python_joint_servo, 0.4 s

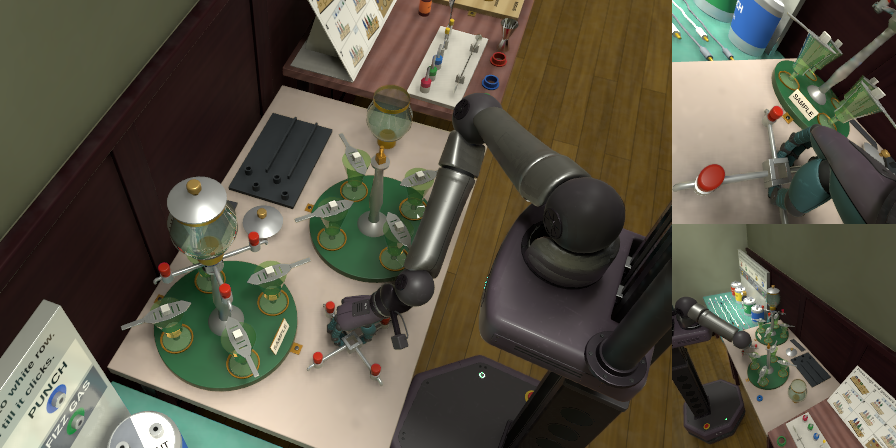R joints 46 108 38 114 -2 -50 -84, 378 116 19, 0 0 -100, 91 42 0, 32, tips 15 22 124, 24 70 125, 6 68 125, -10 40 61, -21 40 55. Torso joints 855. Base. Camera 143 721 1335, 25 -53 -81, -89 -45 2
arm.servo_j([0.795, 1.893, 0.657, 1.993, -0.040, -0.880, -1.463])
arm.gripper.move(0.032)
arm.move_thumb(0.015, 0.022, 0.124)
arm.move_index(0.024, 0.070, 0.125)
arm.move_middle(0.006, 0.068, 0.125)
arm.move_ring(-0.010, 0.040, 0.061)
arm.move_little(-0.021, 0.040, 0.055)
torso.move(0.855)
base.move(0.000, 0.000, 0.000)

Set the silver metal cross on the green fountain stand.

arm.servo_j([0.799, 1.858, 0.667, 2.025, -0.016, -0.883, -1.467])
arm.gripper.move(0.017)
arm.move_thumb(0.017, 0.039, 0.120)
arm.move_index(0.023, 0.060, 0.123)
arm.move_middle(0.006, 0.062, 0.123)
arm.move_ring(-0.010, 0.041, 0.057)
arm.move_little(-0.021, 0.040, 0.053)
